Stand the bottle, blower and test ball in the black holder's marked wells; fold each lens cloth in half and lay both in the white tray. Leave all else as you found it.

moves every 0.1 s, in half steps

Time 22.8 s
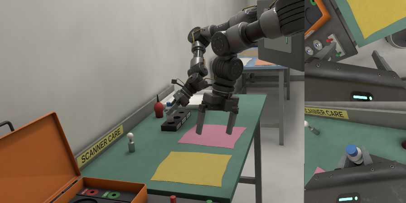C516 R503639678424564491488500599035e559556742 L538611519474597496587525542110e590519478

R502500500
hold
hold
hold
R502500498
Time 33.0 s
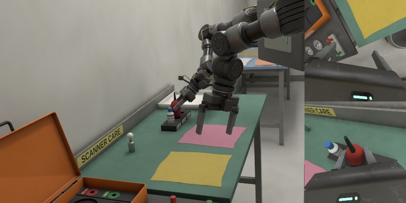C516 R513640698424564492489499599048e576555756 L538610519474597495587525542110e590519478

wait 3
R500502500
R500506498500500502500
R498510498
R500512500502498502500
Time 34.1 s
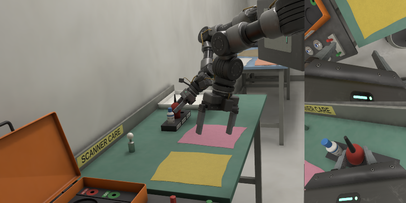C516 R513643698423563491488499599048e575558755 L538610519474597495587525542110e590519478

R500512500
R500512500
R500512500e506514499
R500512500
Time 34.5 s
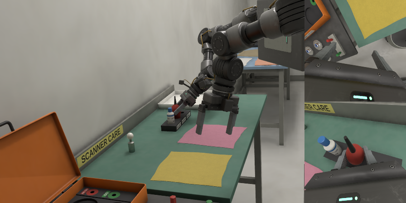C516 R513646698423563491488499599048e575560754 L538611519474597495587525542110e590519478

R502512500
R500512500
hold
R500500500
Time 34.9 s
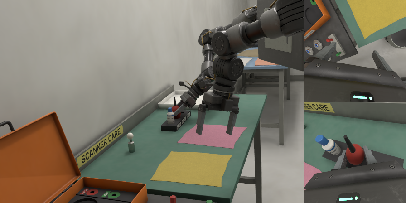C516 R513647698422562492488499599048e575561754 L538610519474597496587525542110e590519478

hold
R500500500
hold
hold
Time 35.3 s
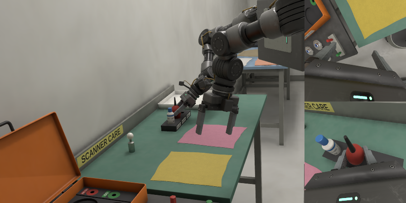C516 R513647698423563491488499599048e576561754 L538611519474597495587525542110e590519478

hold
R500500500500500500530
hold
hold
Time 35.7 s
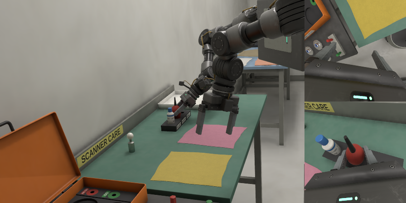C516 R513647698423563491488499599057e576561754 L538610519474597495587525542110e590519478

hold
hold
hold
R502498500
R508490500
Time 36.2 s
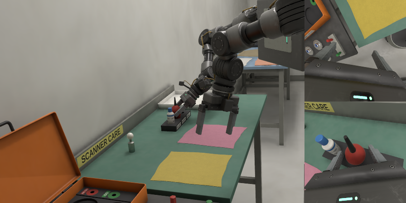C516 R513647698423563491488499599078e576561754 L538610519474597495587525542110e590519478

R518480502500500500492
R530462504
R538446506500500500485
R538426504
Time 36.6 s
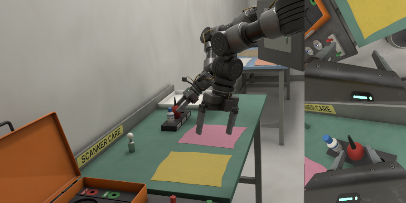C516 R518640698423563491488499599063e580558758 L538611519474597495587525542110e590519478

R533414501500498500500
R516412491500494500500
R496418479500494500500
R475438458498492500500
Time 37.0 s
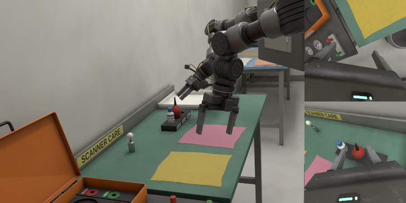C516 R521624697423563489485499599063e586549764 L538610519474597495587525542110e590519478

R458462440498492498500e448478476
R445482422500492498500e416488455
R437494413500494498500
R437500406500494498500
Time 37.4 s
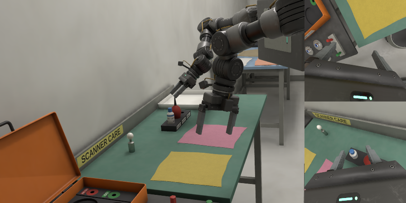C516 R512619683424563485480499598063e573546756 L538611519474597495587525542110e590519478

R437500404500494498500
R439498407500492500500
R439500407500492500500
R438500409500494498500e423494411
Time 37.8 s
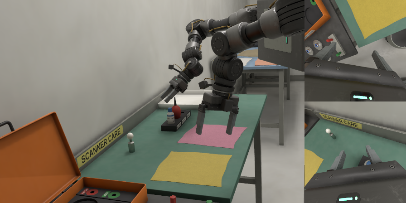C516 R499619665425564482476499597063e555546741 L538611519474597495587525542110e590519478

R437500406500494498500e428492406
R437500406500492500500e440494409
R439504407500492500500
R440510409500492500500
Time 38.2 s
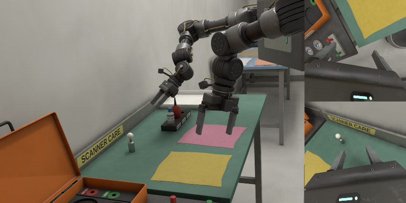C516 R487619647426564478471499596063e543545723 L538611519474597495587525542110e590519478

R443522414498494500500
R445538416498494500500
R446548421500492500500
R451552424500492500500
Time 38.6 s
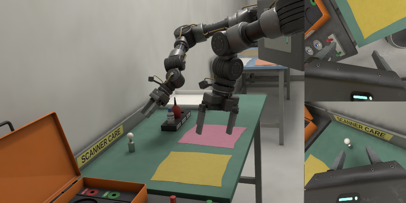C516 R476625630428564475467500594063e537550706 L538610519474597495587525542110e590519478

R457548433500494500500
R470538452500496500500
R478526469
R490514488
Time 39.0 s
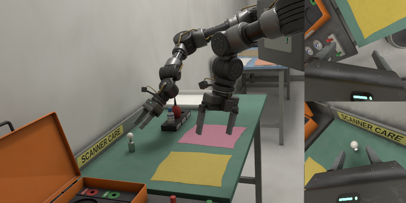C516 R469633619429565473464500593063e535556693 L538611519474597495587525542110e590519478

R497504495
hold
R502500500500498500500
hold
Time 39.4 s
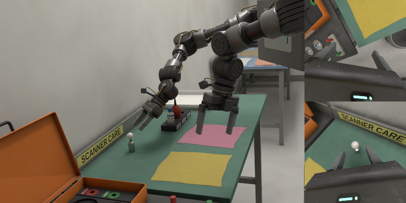C516 R468634619429564472464500593063e535557692 L538610519474597495587525542110e590519478

hold
hold
R492504498
R481510494
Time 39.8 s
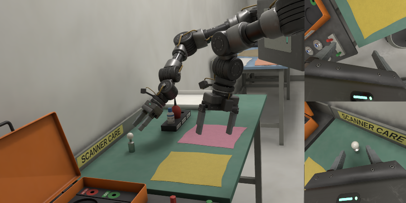C516 R467634618429564472463500593063e535557692 L538610519474597495587525542110e590519478

R470522487
R463532482
R461540483500500502500
R463540484
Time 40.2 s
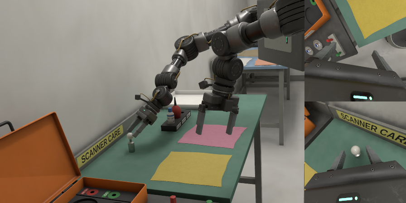C516 R460641615429564472463500593063e536561684 L538611519474597495587525542110e590519478

R472534490
R481522492
R490512498
hold
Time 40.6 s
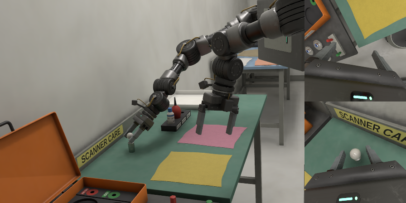C516 R457645614429564472463500593063e537565678 L538611519474597495587525542110e590519478

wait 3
R500498500500500500460
R500498500500500500460
R500500500500500500460
hold
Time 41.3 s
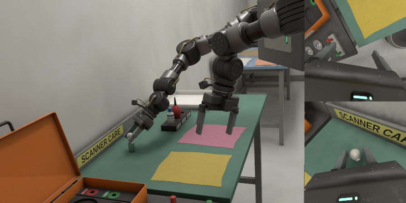C516 R457645614428564472463500593040e537565678 L538611519474597495587525542110e590519478

R502500500500500500460
R500498500500500500467
hold
hold
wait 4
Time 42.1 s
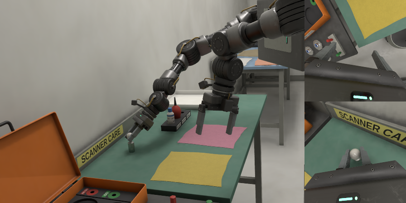C516 R457645614429564472463500593029e537565678 L538611519474597495587525542110e590519478

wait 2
R502488502
R505478507
R512460519500502500500
R523448536e487454559
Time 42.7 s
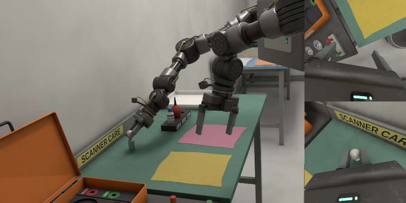C516 R457641615429564472463500593029e536563681 L538611519474597496587525542110e590519478

R534436552498504500500
R542432569498504500500
R548432578500506500500
R548432580500506500500
